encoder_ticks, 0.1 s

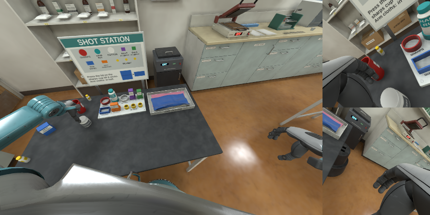R joints 12 111 -35 139 40 -37 75, 357 -377 203, 0 0 -100, 100 -1 0, 62, tips 15 8 124, 21 86 125, 4 85 125. L joints -29 62 22 110 31 -63 62, 365 560 99, 1 0 -100, -71 -70 0, 72, tips 15 -3 125, 21 -90 126, 4 -91 125. Torso joints 358. Base. Camera 125 17 608, 61 14 -78, 22 -98 0
2186,3314,1653,3632,2498,1632,2904,62,15,8,124,21,86,125,4,85,125,1723,2758,2293,3299,2401,1326,2755,72,15,-3,125,21,-90,126,4,-91,125,358,0,0,2048

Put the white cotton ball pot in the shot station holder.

2185,3313,1654,3631,2498,1632,2904,63,15,8,124,21,85,125,4,85,126,1719,2755,2294,3299,2400,1329,2753,72,15,-4,125,21,-90,126,4,-91,125,358,0,0,2048
